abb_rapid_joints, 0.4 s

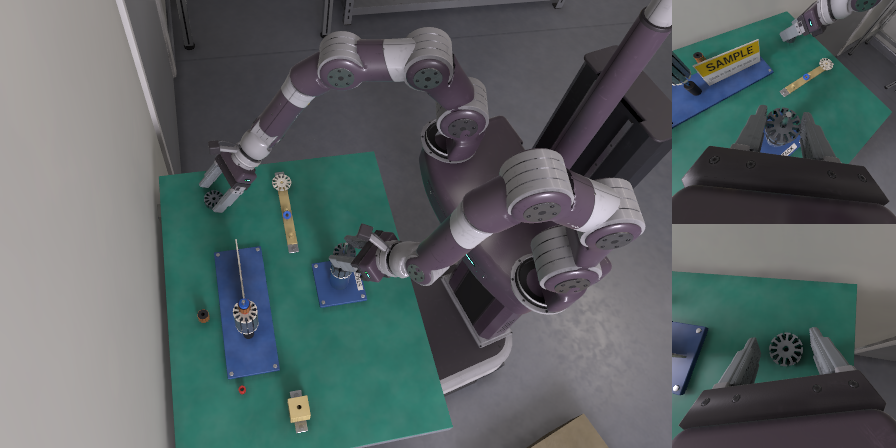R joints 27 39 48 68 119 25 33, 577 -359 31, 68 7 -73, 11 -99 0, 70. L joints -22 1 49 115 132 37 15, 380 -47 157, 39 -64 -67, -85 -52 1, 47. Torso joints 682. Base. Camera 696 417 1225, -26 -43 -86, -91 40 8
T_ROB_R: MoveAbsJ [27.0,38.7,47.6,68.1,118.8,25.2,33.1], vmax, fine, tool0;
T_ROB_R: g_MoveTo 70.1;
T_ROB_L: MoveAbsJ [-21.8,1.0,48.9,115.1,131.9,37.0,15.4], vmax, fine, tool0;
T_ROB_L: g_MoveTo 47.0;
Set_torso [681.8];
Set_base [0.0,0.0,0.0];

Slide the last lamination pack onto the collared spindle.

T_ROB_R: MoveAbsJ [26.9,40.6,47.6,66.6,119.1,25.3,32.8], vmax, fine, tool0;
T_ROB_R: g_MoveTo 30.1;
T_ROB_L: MoveAbsJ [-21.8,4.4,53.4,111.4,135.9,39.8,10.5], vmax, fine, tool0;
T_ROB_L: g_MoveTo 37.0;
Set_base [-0.1,0.1,0.0];
